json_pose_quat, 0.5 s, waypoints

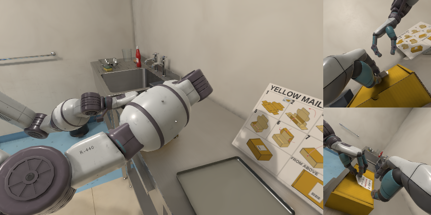R 890 -108 169, 5 40 -91, 12 91 41, 43, tips 21 26 153, 30 90 154, 6 90 154. L 820 -24 112, 71 -6 -70, -70 8 -71, 0, tips 21 -48 153, 30 -66 154, 6 -65 153. Base. Camera 579 -737 523, 36 81 -46, 91 -41 -2
{"right": {"position": [0.890, -0.108, 0.169], "rotation": [0.013, 0.066, 0.976, 0.207], "gripper": 0.043, "thumb": [0.021, 0.026, 0.153], "index": [0.030, 0.090, 0.154], "middle": [0.006, 0.090, 0.154]}, "left": {"position": [0.820, -0.024, 0.112], "rotation": [0.264, -0.618, 0.685, -0.282], "gripper": 0.000, "thumb": [0.021, -0.048, 0.153], "index": [0.030, -0.066, 0.154], "middle": [0.006, -0.065, 0.153]}, "base": [0.000, 0.000, 0.000]}

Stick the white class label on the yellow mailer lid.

{"right": {"position": [0.890, -0.024, 0.141], "rotation": [0.013, 0.063, 0.976, 0.208], "thumb": [0.022, 0.026, 0.153], "index": [0.030, 0.090, 0.155]}, "left": {"position": [0.820, -0.025, 0.112], "thumb": [0.021, -0.051, 0.152], "index": [0.030, -0.064, 0.154], "middle": [0.006, -0.064, 0.153]}}
